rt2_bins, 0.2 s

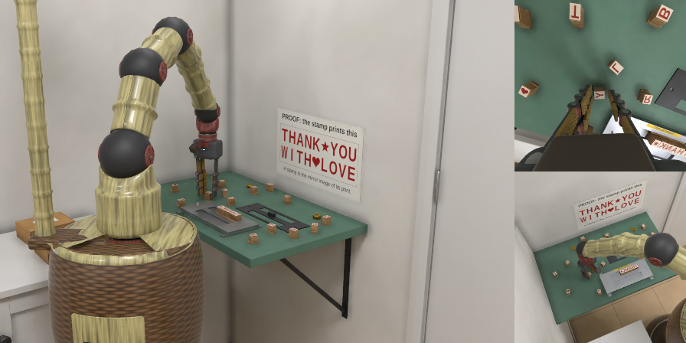R 685 -101 35, -1 0 -100, -41 -91 0, 34. Camera -1448 -416 723, 96 7 -28, 7 -100 1

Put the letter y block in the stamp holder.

0 128 128 128 128 128 128 235
